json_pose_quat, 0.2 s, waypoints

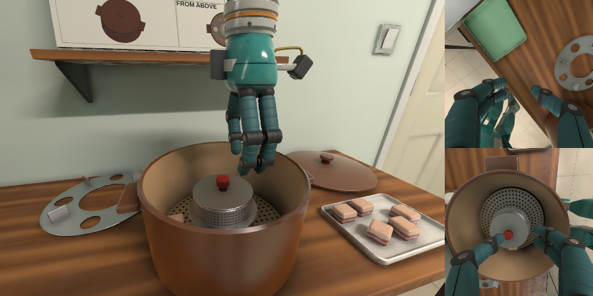R 420 -110 171, 1 0 -100, -100 0 -1, 46, tips 0 -32 146, 12 31 147, -12 31 147. L 391 322 206, 1 -1 -100, 80 -60 1, 39, tips 0 29 146, 12 -28 146, -12 -28 146. Base. Head -14 22. Camera 198 -23 275, 90 -23 -37, -24 -97 0
{"right": {"position": [0.420, -0.110, 0.171], "rotation": [0.003, -0.708, 0.706, -0.001], "gripper": 0.046, "thumb": [0.000, -0.032, 0.146], "index": [0.012, 0.031, 0.147], "middle": [-0.012, 0.031, 0.147]}, "left": {"position": [0.391, 0.322, 0.206], "rotation": [0.006, 0.894, 0.448, 0.004], "gripper": 0.039, "thumb": [0.000, 0.029, 0.146], "index": [0.012, -0.028, 0.146], "middle": [-0.012, -0.028, 0.146]}, "base": [0.000, 0.000, 0.000], "head": [-0.246, 0.383]}

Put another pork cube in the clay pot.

{"right": {"position": [0.403, -0.174, 0.180], "rotation": [-0.001, -0.709, 0.706, 0.001], "gripper": 0.047, "index": [0.012, 0.032, 0.147], "middle": [-0.012, 0.032, 0.147]}, "left": {"gripper": 0.040}, "head": [-0.244, 0.383]}
